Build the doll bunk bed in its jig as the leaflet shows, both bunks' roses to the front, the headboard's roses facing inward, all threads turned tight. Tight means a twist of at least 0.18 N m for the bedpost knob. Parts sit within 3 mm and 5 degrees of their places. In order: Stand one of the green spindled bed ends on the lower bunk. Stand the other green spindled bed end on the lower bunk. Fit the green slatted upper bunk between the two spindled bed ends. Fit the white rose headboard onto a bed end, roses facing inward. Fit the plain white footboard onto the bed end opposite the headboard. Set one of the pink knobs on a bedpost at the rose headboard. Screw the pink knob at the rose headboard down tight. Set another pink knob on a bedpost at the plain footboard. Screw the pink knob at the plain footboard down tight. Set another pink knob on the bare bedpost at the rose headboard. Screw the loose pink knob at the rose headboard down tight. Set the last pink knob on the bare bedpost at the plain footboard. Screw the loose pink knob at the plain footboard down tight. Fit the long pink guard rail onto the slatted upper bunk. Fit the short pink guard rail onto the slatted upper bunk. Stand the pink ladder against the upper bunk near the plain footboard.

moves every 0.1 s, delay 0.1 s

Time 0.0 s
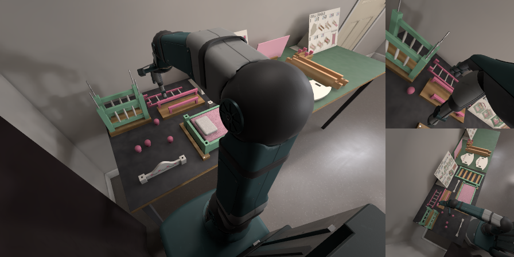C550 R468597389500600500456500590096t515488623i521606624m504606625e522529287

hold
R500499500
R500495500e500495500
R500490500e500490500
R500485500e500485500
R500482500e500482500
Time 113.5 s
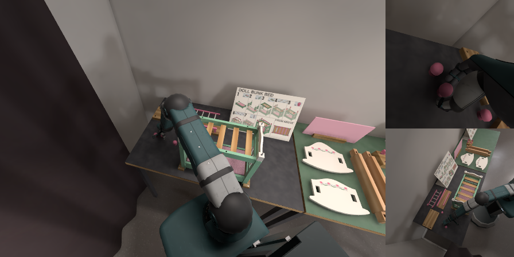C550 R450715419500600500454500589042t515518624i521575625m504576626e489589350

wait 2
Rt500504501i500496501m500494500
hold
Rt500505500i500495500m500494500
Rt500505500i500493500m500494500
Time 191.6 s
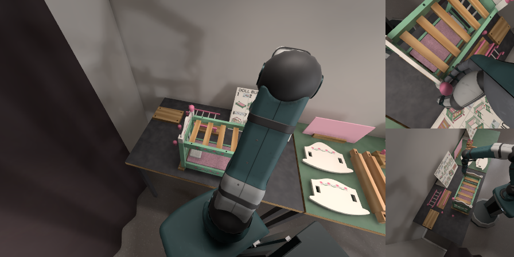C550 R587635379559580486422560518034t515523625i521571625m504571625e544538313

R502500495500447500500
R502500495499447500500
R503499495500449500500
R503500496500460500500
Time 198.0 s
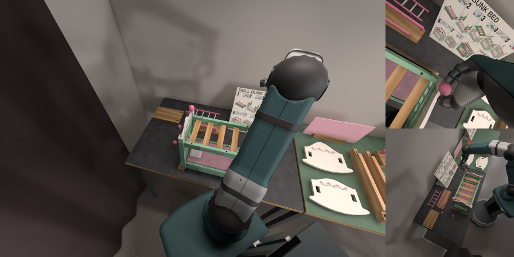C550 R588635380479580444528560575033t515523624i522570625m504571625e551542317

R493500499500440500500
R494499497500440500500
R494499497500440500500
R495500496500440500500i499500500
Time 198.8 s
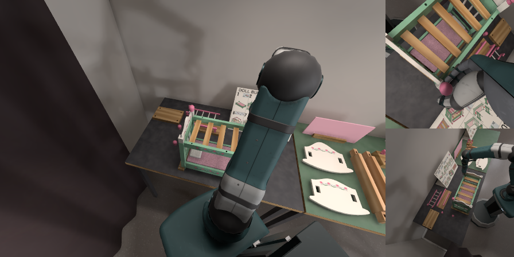C550 R587635379559580489422560515034t515523624i521571625m504571625e544538313

R501500494500440500500
R503499494500440500500
R504499495499444500500
R503500497499464500500
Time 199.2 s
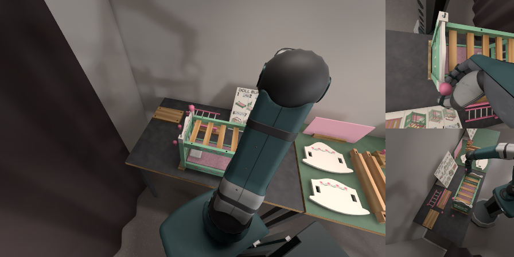C550 R587635379547580538438561450033t515523624i521571625m504571625e542535307

hold
R500500501500498500500
hold
hold
R499501500500501500500t500505500i500495500m500495500
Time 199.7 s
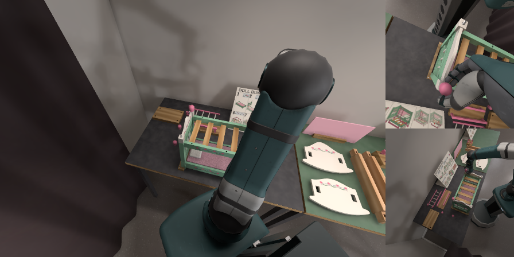C550 R587635379538580547450560438033t515523624i521571625m504571625e542535305

R499503500500502500500
R499503500500503500500t500505500i500498500m500495500
R500502501500506500500t501500500i500501500m500495500
R499501501500514500500t500501500i500499500m499500500
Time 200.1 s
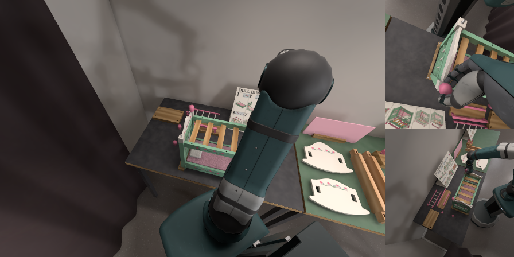C550 R587636379539580546449560439026t515526625i521568626m504567625e542535306

R498501502500525500500t501508498i500495499m500498499
R498501505500540500500t501514497i500491498m500497499
R498501506500553500500m500497499
R498500506500559500500t502513497i500492498m500496499
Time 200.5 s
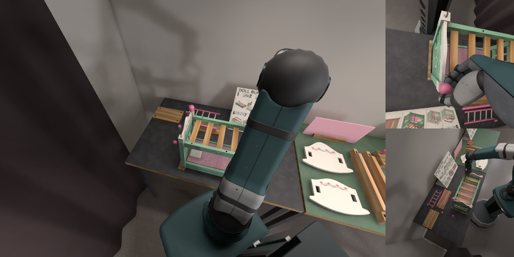C550 R587636379552580529430560461024t514527624i521566625m504566625e542536308

R500500507500560500500t503514496i499491497m500495498
R501500507500561500500t503515496
R503501506500561500500i499490497
R504501505501561499500
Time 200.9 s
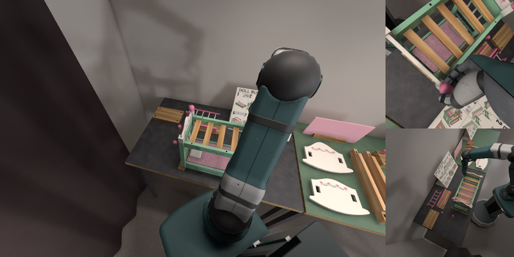C550 R587636380556580479425560527023t515528624i521566625m503565625e545539314

R505500504501560499500
R506500503500561500500
R507500502500561500500
R507500500500561500500
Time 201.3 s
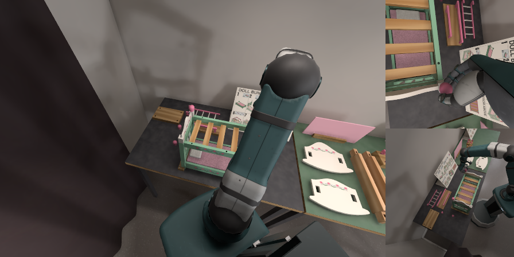C550 R587636380520580443473560575023t514528624i521566625m503565625e549542318

R507500499500561499500
R506501497500560500500
R506500496500560499500
R505500495500560500500
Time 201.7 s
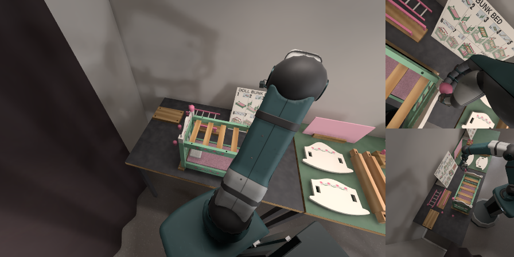C550 R588636380469580448540561569023t515528624i521566625m503565625e551542317

R503501494500560500500
R502500493500561500500
R500500493500561500500
R499500493500561500500
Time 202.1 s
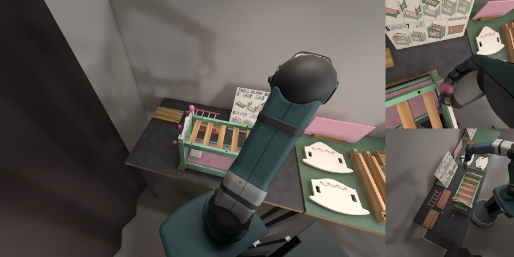C550 R588636380442580484577560522023t515528624i521566625m503565625e551539312

R498500493500560500500
R496501494500560500500
R495500495499560501500
R494500496499561501500
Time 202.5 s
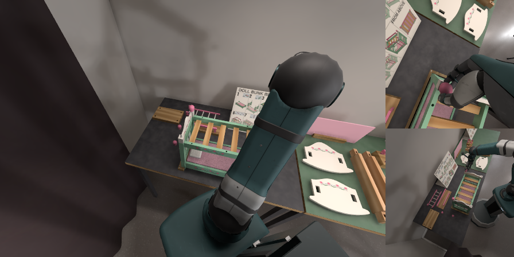C550 R588636379455580540561560448023t515528624i521566625m503565625e546536306

R494500497500561500500
R493500498500560500500
R493500499499556501500
R496500500499537501500
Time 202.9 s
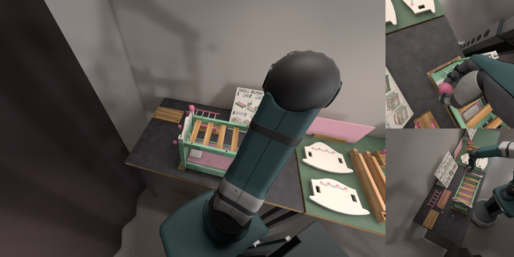C550 R588636379501579561499561421023t515528624i521566625m503565625e543534304

hold
R500500499500502500500
hold
Rt502512497i499493498m501498499
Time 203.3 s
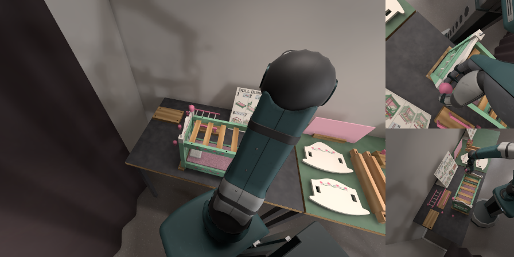C550 R587637378520580556473560425023t515528624i521566625m503565625e542534305

R500499499500497500500t501504499i500498499m500499499
R501498499500492500500t500499500i500501500m500501500
R502497499500482500500t500497500i500503500m500503500
R504496499500470500500t500496500i500504500m500504500
